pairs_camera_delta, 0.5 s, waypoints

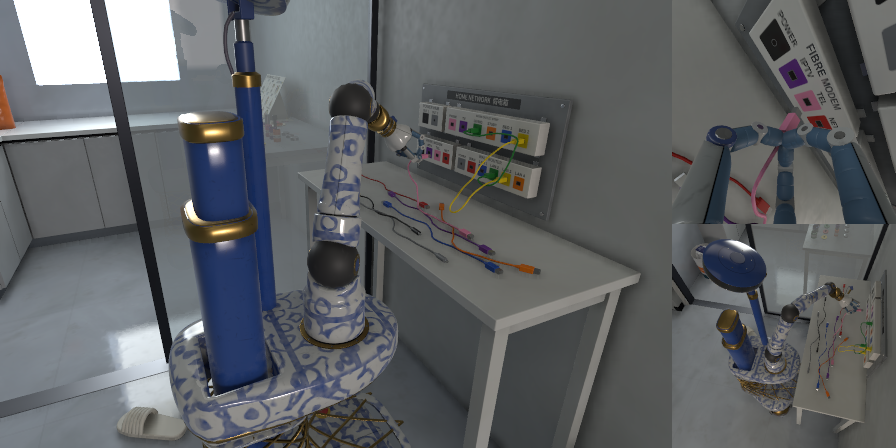R 270 -220 1346, 72 45 53, 62 -9 -78, 1, tips 0 -9 133, 4 3 131, -8 7 134. Base. Camera 443, -1 -92 -39

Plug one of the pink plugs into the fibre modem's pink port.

position x=+9 y=+0 z=+3 rotation rx=-0.1 ry=+0.5 rz=-0.1 grip=-1 thumb thumb_x=+0 thumb_y=+9 thumb_z=-7 index index_x=-9 index_y=-6 index_z=-8 middle middle_x=+11 middle_y=-9 middle_z=-10 | base forward=+0 left=+0 turn_left=+0.0
